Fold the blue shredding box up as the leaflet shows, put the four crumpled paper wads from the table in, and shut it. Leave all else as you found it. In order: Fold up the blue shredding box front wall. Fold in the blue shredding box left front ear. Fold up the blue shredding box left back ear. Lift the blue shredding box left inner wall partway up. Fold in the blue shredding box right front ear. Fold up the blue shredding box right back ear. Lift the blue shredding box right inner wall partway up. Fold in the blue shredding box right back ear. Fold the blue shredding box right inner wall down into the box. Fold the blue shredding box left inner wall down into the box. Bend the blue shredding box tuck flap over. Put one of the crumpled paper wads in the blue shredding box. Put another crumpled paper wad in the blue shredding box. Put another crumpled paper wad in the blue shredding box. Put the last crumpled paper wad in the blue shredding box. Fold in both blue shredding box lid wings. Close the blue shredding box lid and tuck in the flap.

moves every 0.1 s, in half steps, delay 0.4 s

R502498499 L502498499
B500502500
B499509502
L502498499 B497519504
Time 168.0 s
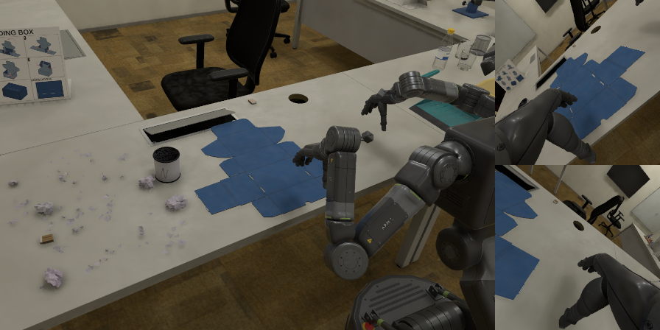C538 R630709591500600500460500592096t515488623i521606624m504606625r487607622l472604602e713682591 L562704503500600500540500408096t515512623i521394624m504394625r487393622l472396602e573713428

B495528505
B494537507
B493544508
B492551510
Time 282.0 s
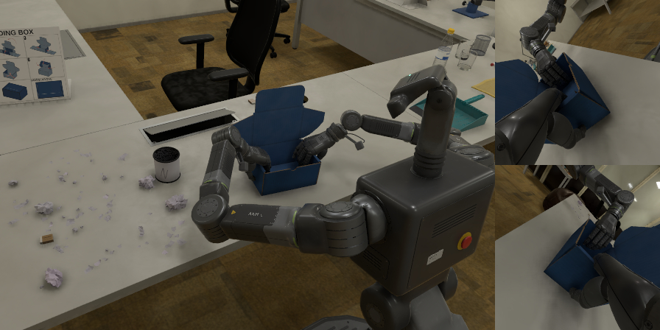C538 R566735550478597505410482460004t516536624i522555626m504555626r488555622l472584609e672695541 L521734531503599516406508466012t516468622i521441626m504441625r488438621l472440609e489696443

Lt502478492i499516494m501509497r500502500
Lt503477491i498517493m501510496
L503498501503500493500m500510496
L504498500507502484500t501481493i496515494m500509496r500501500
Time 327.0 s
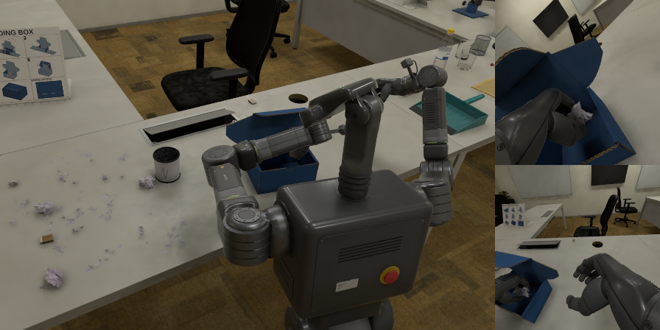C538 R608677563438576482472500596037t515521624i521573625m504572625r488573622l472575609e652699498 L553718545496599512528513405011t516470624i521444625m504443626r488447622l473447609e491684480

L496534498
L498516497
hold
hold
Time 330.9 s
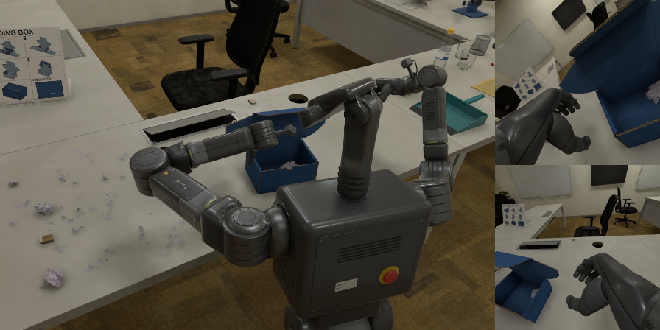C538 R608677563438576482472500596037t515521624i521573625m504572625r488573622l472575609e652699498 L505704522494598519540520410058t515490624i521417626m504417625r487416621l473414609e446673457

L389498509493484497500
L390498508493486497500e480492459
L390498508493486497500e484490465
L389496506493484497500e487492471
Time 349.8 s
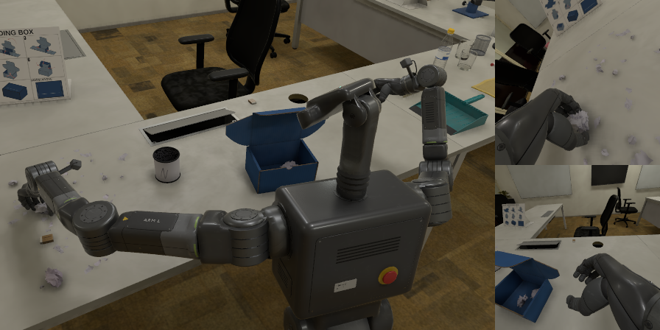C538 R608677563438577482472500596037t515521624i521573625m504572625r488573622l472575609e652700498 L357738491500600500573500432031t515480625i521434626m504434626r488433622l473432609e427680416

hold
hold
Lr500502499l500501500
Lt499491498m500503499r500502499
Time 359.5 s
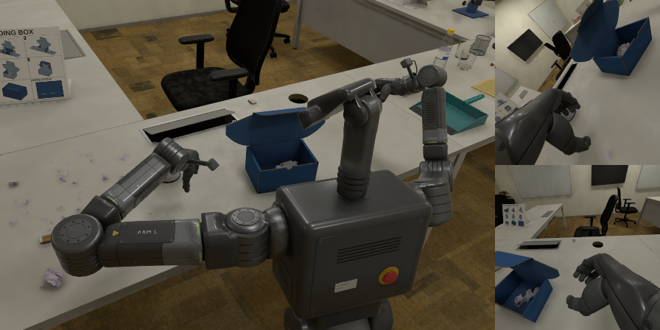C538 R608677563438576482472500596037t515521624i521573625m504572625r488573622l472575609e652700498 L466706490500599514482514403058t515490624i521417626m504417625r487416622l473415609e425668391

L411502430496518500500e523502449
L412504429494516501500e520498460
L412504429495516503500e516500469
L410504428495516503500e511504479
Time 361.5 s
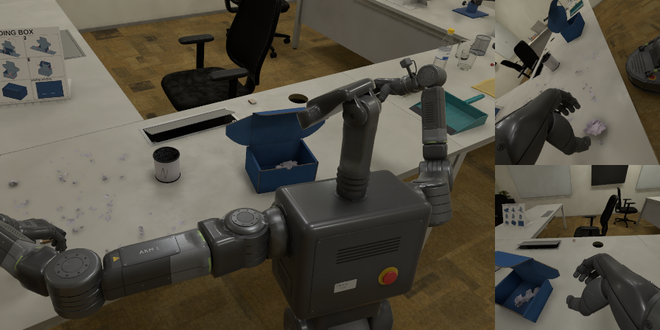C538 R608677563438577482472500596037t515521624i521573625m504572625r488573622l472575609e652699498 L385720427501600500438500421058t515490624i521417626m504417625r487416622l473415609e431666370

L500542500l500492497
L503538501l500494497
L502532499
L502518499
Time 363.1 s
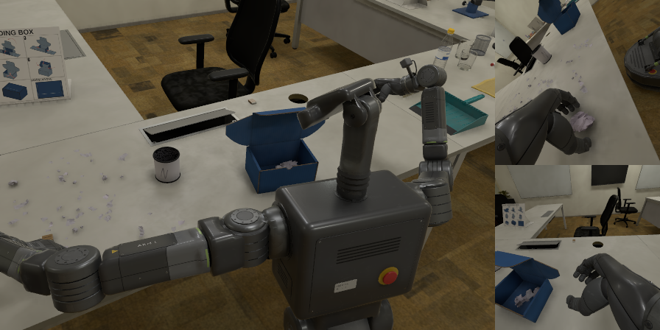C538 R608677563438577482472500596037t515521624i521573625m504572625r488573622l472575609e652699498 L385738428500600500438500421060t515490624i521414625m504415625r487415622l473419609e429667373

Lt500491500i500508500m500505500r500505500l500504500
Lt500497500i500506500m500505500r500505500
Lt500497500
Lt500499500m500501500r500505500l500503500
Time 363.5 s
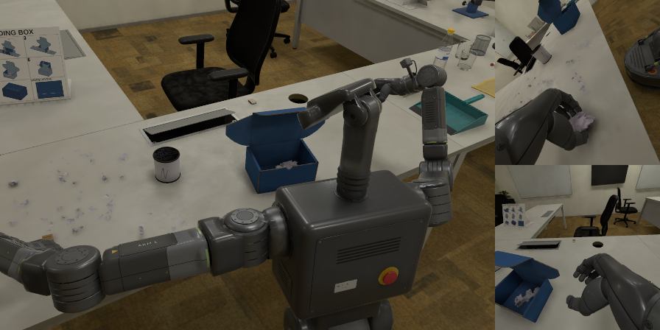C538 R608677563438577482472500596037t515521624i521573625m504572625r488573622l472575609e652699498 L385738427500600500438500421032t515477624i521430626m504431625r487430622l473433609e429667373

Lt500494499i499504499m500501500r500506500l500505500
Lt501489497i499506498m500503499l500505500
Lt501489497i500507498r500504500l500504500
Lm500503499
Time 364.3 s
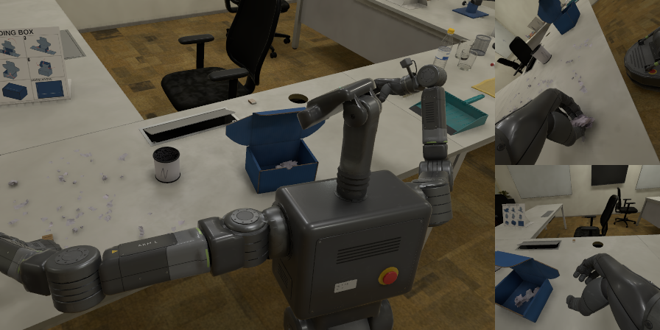C538 R608677563438577482472500596037t515521624i521573625m504572625r488573622l472575609e652699498 L385738427500600500438500421011t516465623i521440625m504439625r487443622l472441609e429667373

L503496501t500501501m500501500l500501500
L502486499r500502500l500501500
L502470499m500502500l500502500
L502440499t499500500
L503414501r500501500
L502396499e505502485
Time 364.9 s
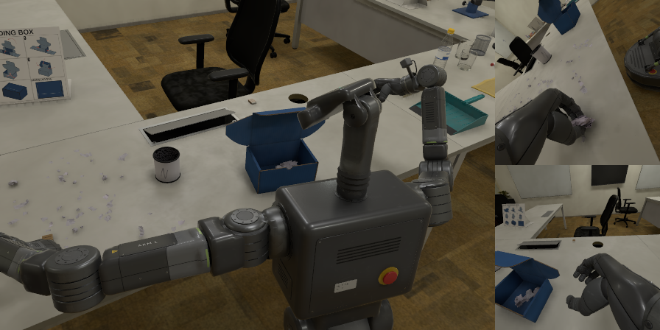C538 R608677563438577482472500596037t515521624i521573625m504572625r488573622l472575609e652699498 L385738428500600500438500421011t515466624i521441625m504439625r487444622l472442609e429667373

L502394499i500501500
L502430499
L502474499
Ll500501500
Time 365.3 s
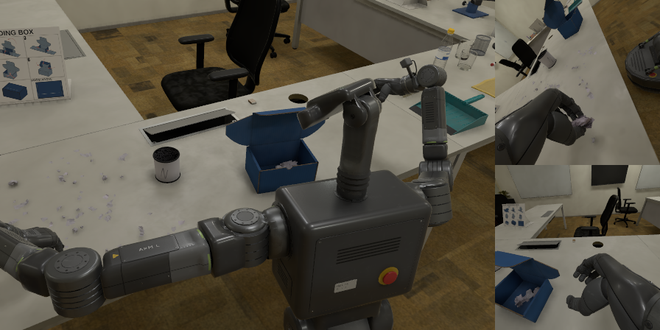C538 R608677563438577482472500596037t515521624i521573625m504572625r488573622l472575609e652699498 L385725428500600500438500421011t515467624i521441625m504440625r487446622l472444609e430666371

hold
hold
Lt500499500
L503498501
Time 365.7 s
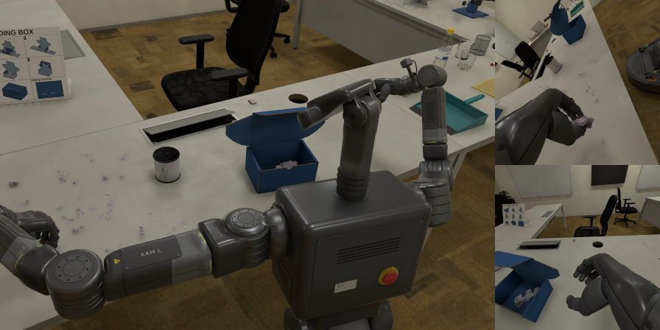C538 R608677563438577482472500596037t515521624i521573625m504572625r488573622l472575609e652700498 L385713427500600500438500421011t515467624i521441626m504440625r487446622l472444609e431667369

Lr500501499
L503498501t500499500
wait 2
L538494528503494501500
L576492556504488500500
L596490570504484500500
L595488571504484500500
L592490570506484499500
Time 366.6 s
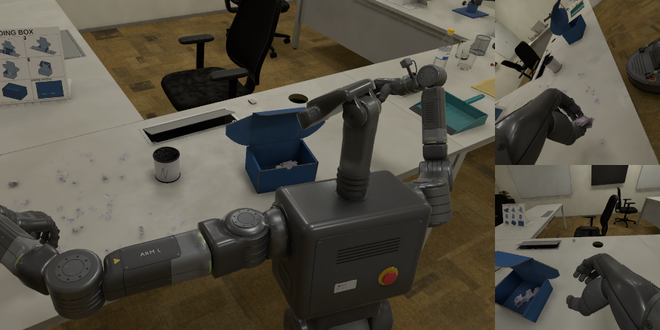C538 R608677563438577482472500596037t515521624i521573625m504572625r488573622l472575609e652700498 L385713428500600500438500421012t515467624i521441626m504441625r487446621l472445609e431667370

L594492569506484499500
L595492571506484499500e503506493
L595490571506484499500e498504504
L593488572506484499500e492500514
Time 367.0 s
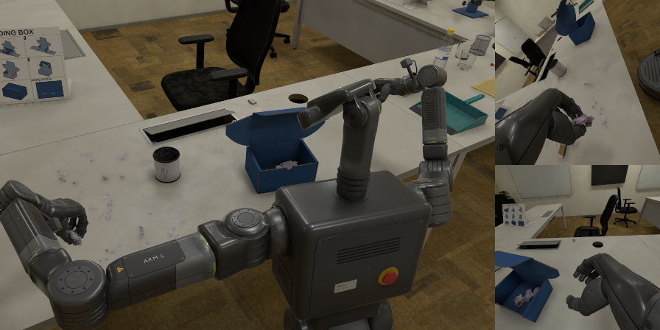C538 R608677563438577482472500596037t515521624i521573625m504572625r488573622l472575609e652700498 L402712441500600502446502416012t515467624i521441626m504441625r487446621l472445609e434665362

L594492569505484497500
L592490570506484499500
L592492570506484499500
L594490569506484499500
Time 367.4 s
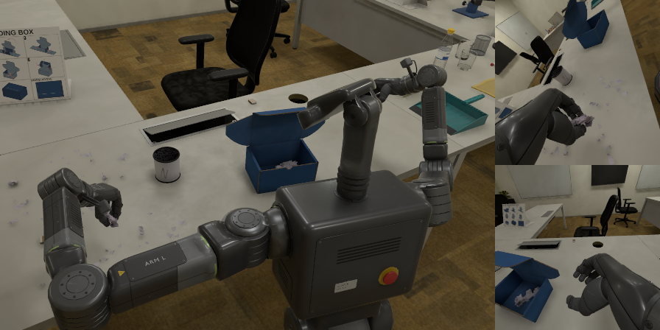C538 R608677563438577482472500596037t515521624i521573625m504572625r488573622l472575609e652699498 L421711456500600506456506410012t515467624i521441626m504441625r487446621l472445609e435666361

L594490569505484497500
L591490569503484498500
L591492569504482500500
L591492569506482499500
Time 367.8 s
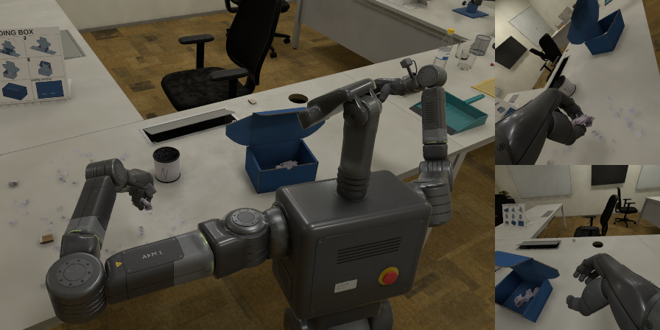C538 R608677563438577482472500596037t515521624i521573625m504572625r488573622l472575609e652700498 L441709471500600509467509406012t515467624i521441626m504441625r487446621l472445609e432665368

L591490569506484499500e485512614
L592490570506484499500
L591490569506484499500
L593492568503482498500
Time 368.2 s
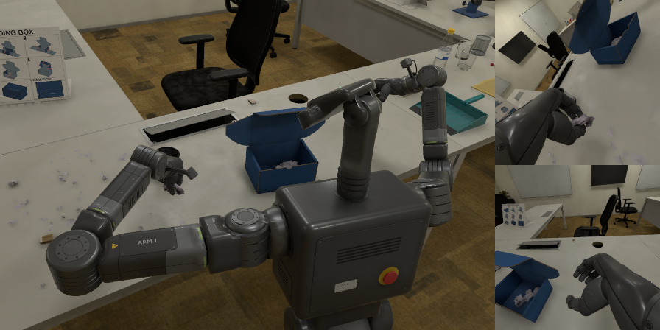C538 R608677563438577482472500596037t515521624i521573625m504572625r488573622l472575609e652700498 L460708486499599512478512403012t515467624i521441626m504441625r487446621l472445609e426667384

L591490569504482500500e530508641
L593490568506484499500e544504637
L593492565506484499500e556504630
L599494559506484499500e571506628
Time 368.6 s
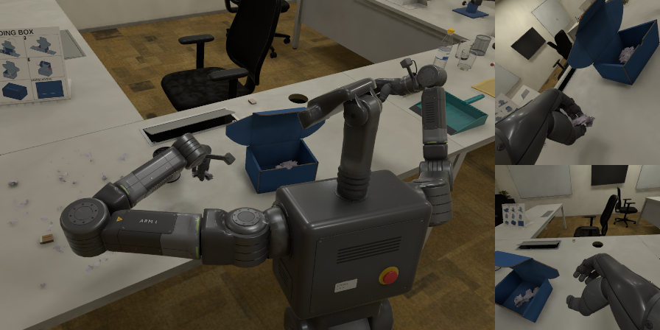C538 R608677563438577482472500596037t515521624i521573625m504572625r488573622l472575609e652699498 L479706501499599516489516402012t515467624i521441626m504441625r487446621l472445609e425670411

L602498553507484500500e582506619
L605500546509484499500e590506609
L607502541509484499500e598506600
L607504538509484499500e606506590
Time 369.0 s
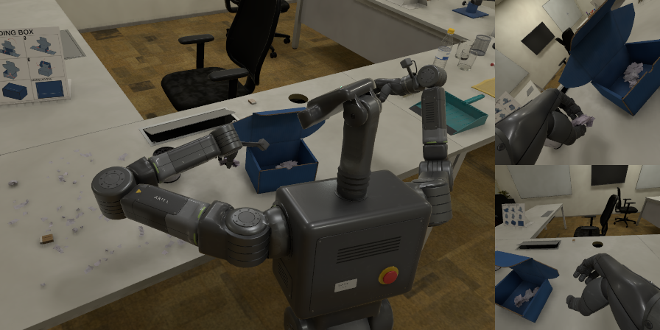C538 R608677563438576482472500596037t515521624i521573625m504572625r488573622l472575609e652700498 L499705516497598519501519402012t515467624i521441626m504441625r487446621l472445609e434672440

L607502538510484501500e612506580
L606504539507484500500e619506568
L598510541504486500500e615508554
L567530548492488495500e586514534
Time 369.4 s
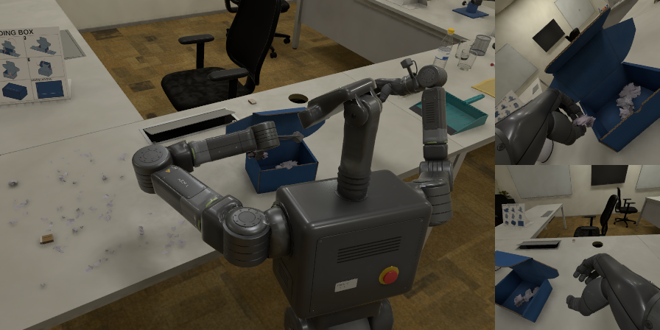C538 R608677563438576482472500596037t515521624i521573625m504572625r488573622l472575609e652700498 L521705527495597523513524404012t515467624i521441626m504441625r487446621l472445609e452673463

L531556551479494492500e554524516
L504570545472498489500e529532506
L492576533472500489500e516534500
L490574518476500491500
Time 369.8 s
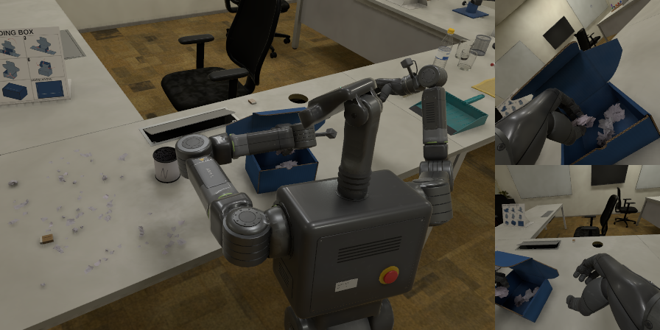C538 R608677563438576482472500596037t515521624i521573625m504572625r488573622l472575609e652699498 L543707536492596527524528407012t515467624i521441626m504441625r487446621l472445609e476674478

L494564509482500494500
L498538501489500497500
L497514499
hold
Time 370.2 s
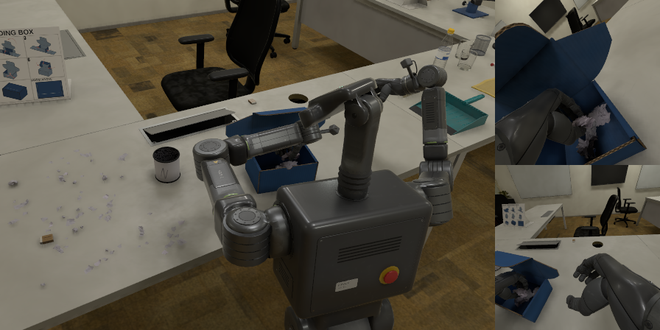C538 R608677563438576482472500596037t515521624i521573625m504572625r488573622l472575609e652700498 L547721545497600509528509405012t515467624i521441626m504441625r487446621l472445609e485680480

hold
hold
hold
L495496496
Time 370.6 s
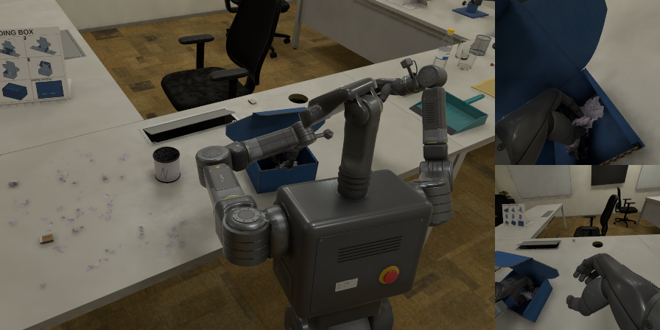C538 R608677563438576482472500596037t515521624i521573625m504572625r488573622l472575609e652700498 L547730546500600500529500404012t515467624i521441626m504441625r487446621l472445609e486684479

hold
hold
hold
Lt500501500i499500500m500499500r500499501l500498500
L499494498t500509501i500491501m500491501r500489502l499489502
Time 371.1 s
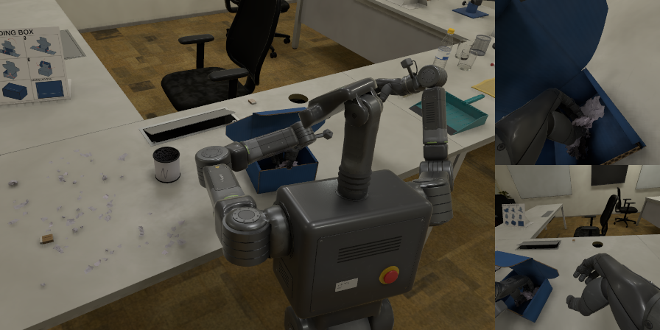C538 R608677563438576482472500596037t515521624i521573625m504572625r488573622l472575609e652700498 L546730546500600500529500404012t515467624i521441626m504441625r487446621l472445609e486684479

Lt500518500i500480500m500481500r500480501l499477501
L498492497t500520500i500480500m500478500r501478500l501474499
Li500485499
L500486496503500501500r500489499l501490498
L502454492514500503500r500493499
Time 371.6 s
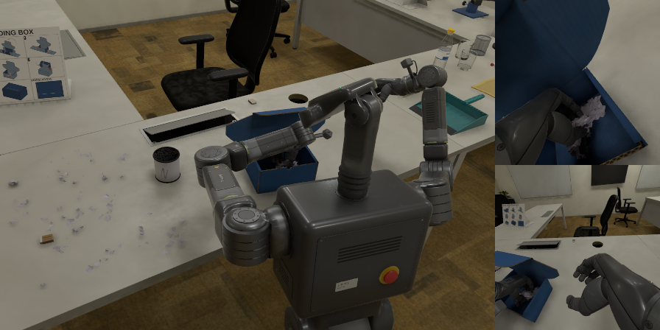C538 R608677563438576482472500596037t515521624i521573625m504572625r488573622l472575609e652700498 L546730546500600500529500404022t515472625i521436626m504435626r487440623l471438611e486684479

L504418484525500506500l500498500
L505406466531500509500e485456502
L503414451534500510500r500499500e481458500
L473436444524500509500e459472490
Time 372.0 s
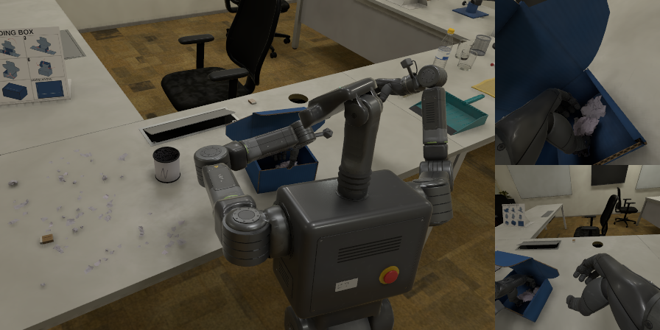C538 R608677563438576482472500596037t515521624i521573625m504572625r488573622l472575609e652700498 L546727545499600501529502404057t515489625i521417626m504417626r488420622l472415609e485683479

L435454443512500504500e432482476
L405472452500500500500e411490461
L396482456493500497500e404494450
L392488458489500497500e406496442
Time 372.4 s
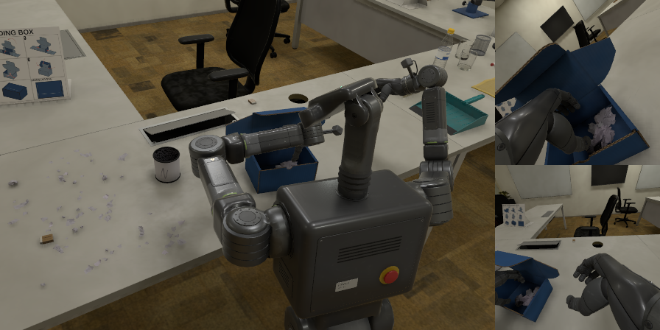C538 R608677563438576482472500596037t515521624i521573625m504572625r488573622l472575609e652699498 L547709539493597524528525407058t515490625i521417625m504416625r488416622l472414609e482676479

L393488459489500497500e409496436
L394484464491500496500e410496426
L393482467493500492500e414496416
L390474473495502484500e415496402
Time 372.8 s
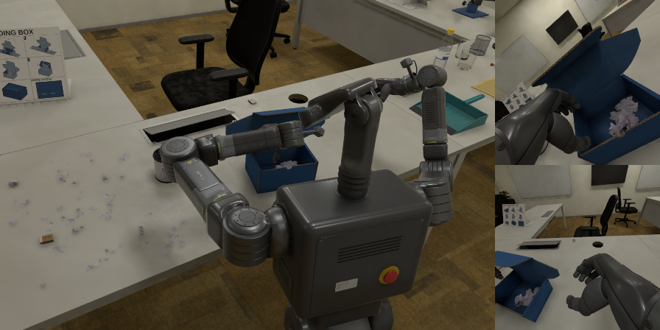C538 R608677563438576482472500596037t515521624i521573625m504572625r488573622l472575609e652699498 L527704529493597524528525407058t515490625i521417625m504416625r488416622l472414609e465673472

L390468480495502477500e422498395
L389462490498502471500e435500392
L390458497501502467500e447500394
L392456495503504466500e458498399
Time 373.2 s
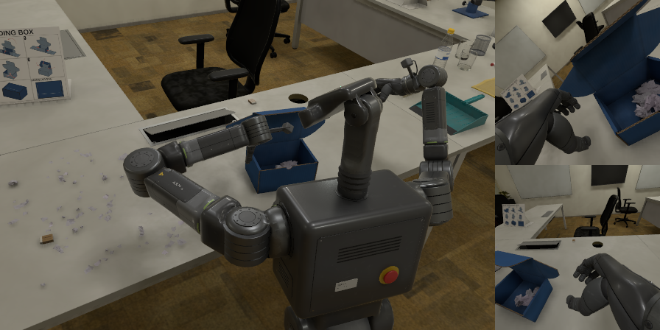C538 R608677563438576482472500596037t515521624i521573625m504572625r488573622l472575609e652699498 L505701522498598519528518406058t515490625i521417625m504416625r488416622l472414609e445672456

L392456491503504466500
L392460484503502466500
L390460478503502466500
L393462474502502468500
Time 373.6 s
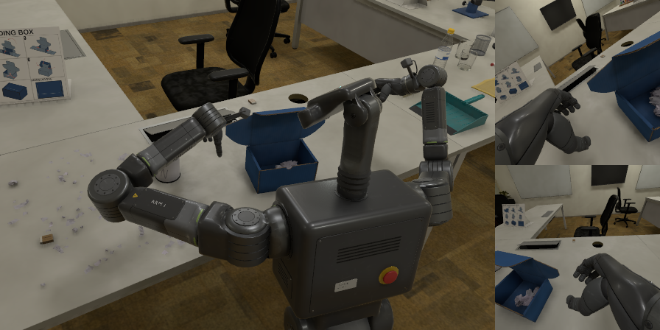C538 R608677563438576482472500596037t515521624i521573625m504572625r488573622l472575609e652699498 L483693520520597517530511405058t515490625i521417625m504416625r488416622l472414609e431672434

L395462470502502468500
L397462469502502468500
L402466470501502471500
L439478481501502483500
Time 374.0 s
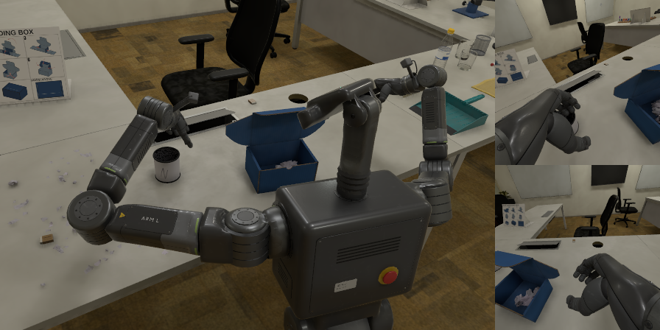C538 R608677563438576482472500596037t515521624i521573625m504572625r488573622l472575609e652700498 L461685517543588518530505405058t515490625i521417625m504416625r488416622l472414609e426672416

hold
L502498499
hold
B500499500
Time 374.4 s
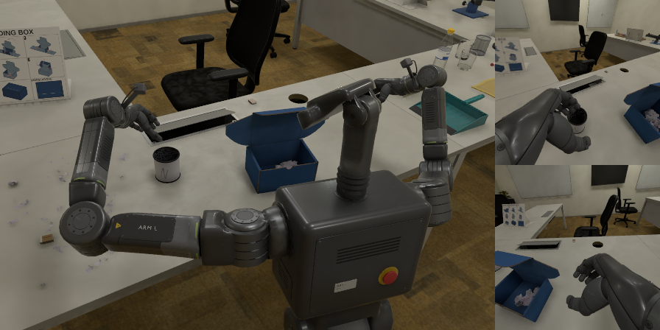C538 R608677563438576482472500596037t515521624i521573625m504572625r488573622l472575609e652700498 L440677512561577519529500404058t515490625i521417625m504416625r488416622l472414609e425671407

B501490500
B503476500
B504462500
B505459499
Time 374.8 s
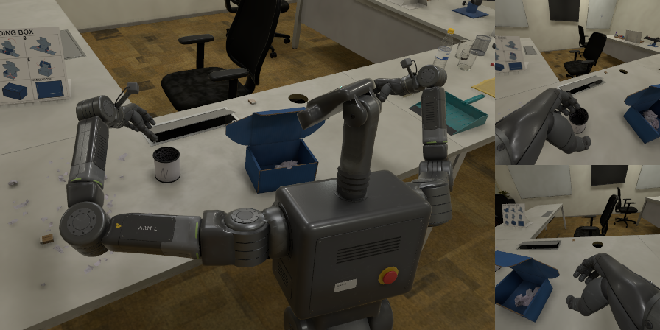C538 R608677563438576482472500596037t515521624i521573625m504572625r488573622l472575609e652700498 L440677511562577519529500404058t515490625i521417625m504416625r488416622l472414609e425672407

B504465499
B502482500
hold
hold
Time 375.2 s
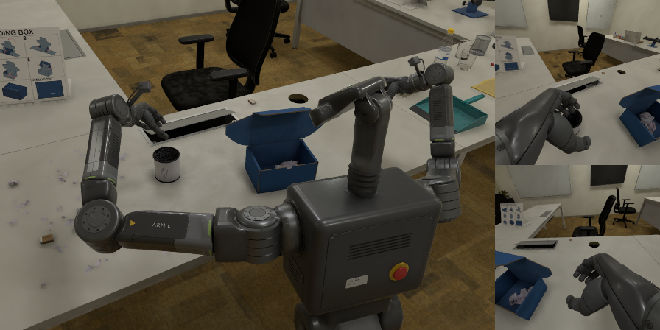C538 R618677567438577482472500596037t515521624i521573625m504572625r488573622l472575609e660700501 L450677516562577518529500404058t515490625i521417625m504416625r488416622l472414609e432671411

hold
hold
hold
hold
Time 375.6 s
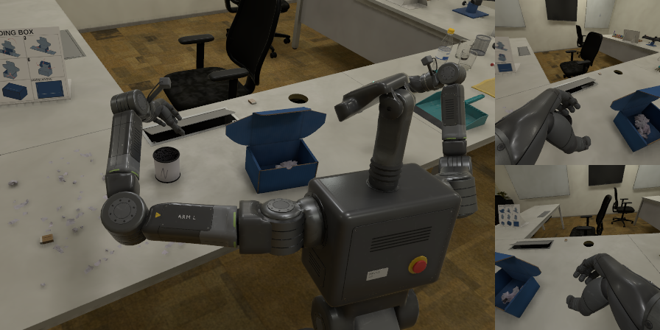C538 R625677570438576482472500596037t515521624i521573625m504572625r488573622l472575609e669700505 L457677518561577518529500404058t515490625i521417625m504416625r488416622l472414609e441672414

hold
hold
hold
hold
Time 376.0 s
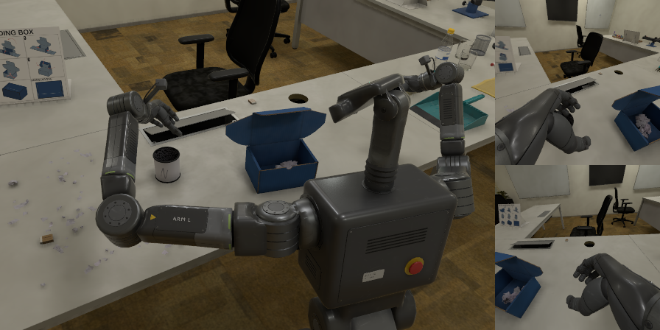C538 R624677570438576482472500596037t515521624i521573625m504572625r488573622l472575609e669700505 L456677518561577518529500404058t515490625i521417625m504416625r488416622l472414609e441672414

R459498506499500505500t500505500i500496500m500496500r500495500l501495500 L535496530502500496500t500496500i500504500m500505500r500504500l500505500
R416496511496500509500 L567496560504500491500t500490500i500510500m500510500r500510500l500510500
R393496516497500511500t500505500i500496500m500496500 L582498577503502489500t500489500i500512500m500512500r500512500l500512500
R393494516497500511500t500508498i500496499l500499500 L580496578503500489500t500489500i500511500m500512500r500512500l500511500
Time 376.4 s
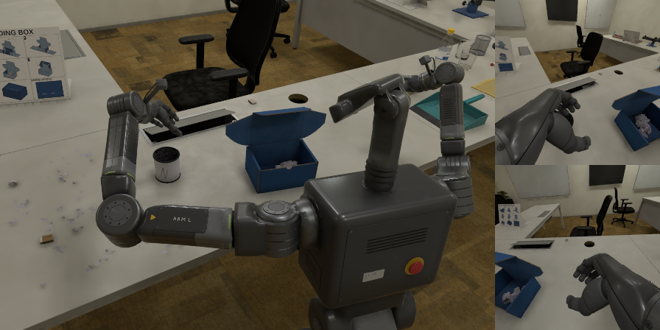C538 R624677570438577482472500596037t515521624i521573625m504572625r488573622l472575609e669700505 L456677518561577518529500404058t515490625i521417625m504416625r488416622l472414609e441672414

R399498510497500511500t500501500i500499500 L580498571503500489500t500497500i500506500m500506500r500505500l500505500
R403504505499502510500t500506499i500497500m500499500 L581504563504500491500t500496500i500504500m500504500r500504500l500503500e519506561
R407518498501502509500t501512497i499493499m500496499 L582518553505500492500t500498499
R418532492t500497500i500501500m499500500 L577530542504500495500t501490498i500506499m500504499
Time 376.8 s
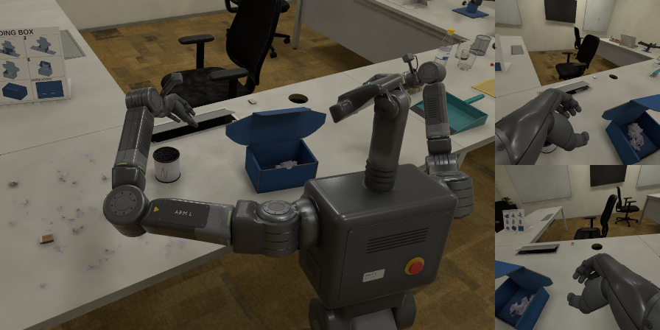C538 R607677573434572480472500596027t515526624i521568625m504568625r488568622l473570609e661701508 L469677531566572519528500404038t515480625i521428626m504427626r488427622l472425609e442673424

R430546484500500504500t499493502i500503501 L573546528t500498500i500501500m500501500
R441548480t499491502m500502501 L564550517503498501500i500499500m500499500
R465534484 L541532506
L516510500502500499500
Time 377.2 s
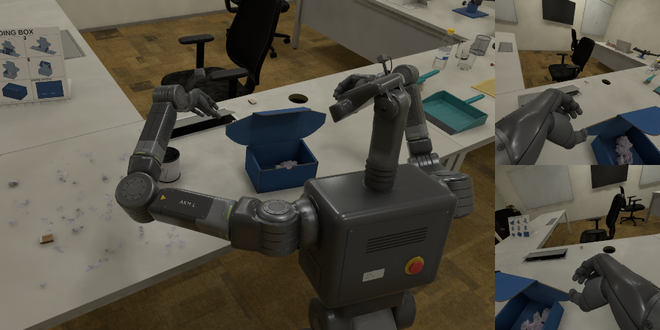C538 R586679574429568480472499596013t516536622i521563624m504565625r488568622l473570609e650704511 L486679544571568521528500404027t515475624i521433626m504433626r488432622l472430609e446675436

hold
hold
R502498499
hold
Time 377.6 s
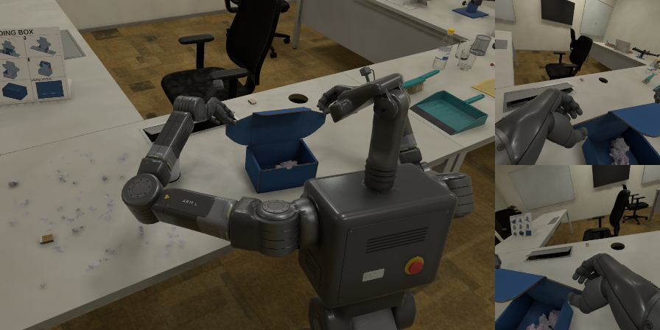C538 R576688571428567480472499596026t515527624i521567626m504567625r488568622l473570609e645711508 L497687547571567522528501404026t515473624i521433625m504433625r488432622l472430609e448680441

hold
R503496498 L503498498
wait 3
R485512498t500505500i500494500m500495500r500495500l500495500 L515512505498500501500t500495500i500505500m500505500r500505500l500505500
R470526497499500498500 L526524512497500499500
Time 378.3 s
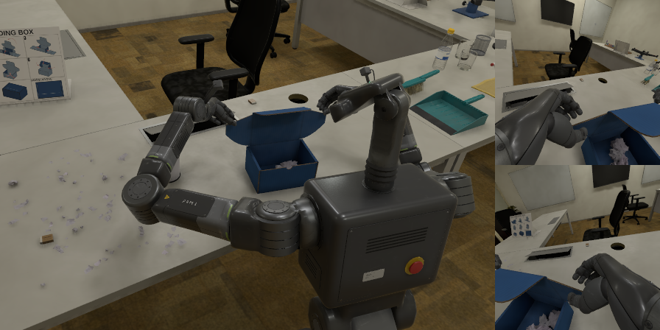C538 R576687571428567480472499596026t515526624i521567626m504567625r488568622l473570609e645711508 L497688547571567522528502404026t515474624i521433625m504432625r488432622l472430609e448680441

R469528495t500505500i500493499m500494499r500495500l500495500 L528524511t500495500i500505500m500505500r500505500l500505500
R481514495t500504500i500493499m500494499r500495500l500495500 L518514506t500495500i500505500m500505500r500505500l500506500
R492504495t500504500i500494500m500495500r500495500l500494500 L510504501t500496500i500505500m500505500r500505500l500506500
Rt500504500m500496500r500495500l500494500 Lt500495500i500506500m500506500r500505500l500506500
